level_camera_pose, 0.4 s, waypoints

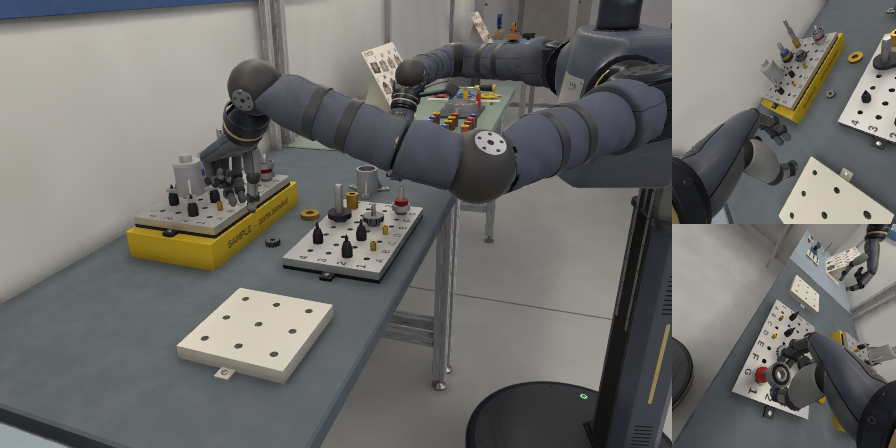R 129 383 1161, 1 100 1, -47 1 -88, 36, tips 15 21 124, 24 72 125, 6 72 125, -10 43 56, -22 42 51. L -165 311 825, 0 100 0, 61 0 -80, 31, tips 15 -23 124, 24 -69 125, 6 -70 125, -10 -40 66, -22 -39 59. Base. Camera 504, -2 40 92, 100 4 0
R532596540501600501453501412036t500500500i500500500m500500500r500500500l500500500 L459578456500600500561500420031t500500500i500500500m500500500r500500500l500500500 B500500500

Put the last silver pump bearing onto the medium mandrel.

R532598537500600501453501412021t501511498i499495499m500495499 L459578456500600500561500420032r500500499
